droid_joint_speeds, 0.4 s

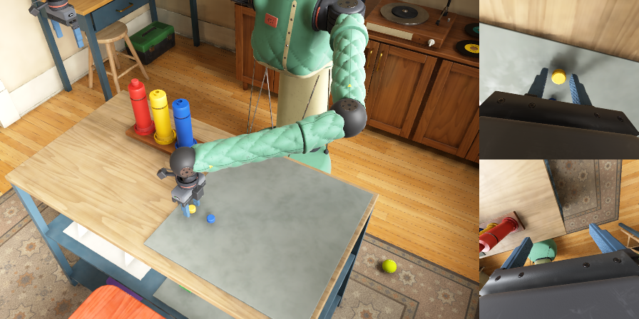R joints 114 61 -102 90 -78 100 -151, 781 -496 326, 0 0 -100, 0 -100 0, 110. L joints 83 32 -89 72 86 -86 -44, 940 196 29, 0 0 -100, -100 -8 0, 43. Torso joints 561. Base. Camera 1510 827 1080, -56 -43 -71, -60 80 -1

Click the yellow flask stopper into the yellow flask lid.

[0.00, 0.00, 0.00, 0.00, 0.00, 0.00, 0.00, 0.00, 0.00, 0.00, 0.00, 0.00, 0.00, 0.00, 0.00, 0.87, 0.000, 0.000, 0.000, 0.000]
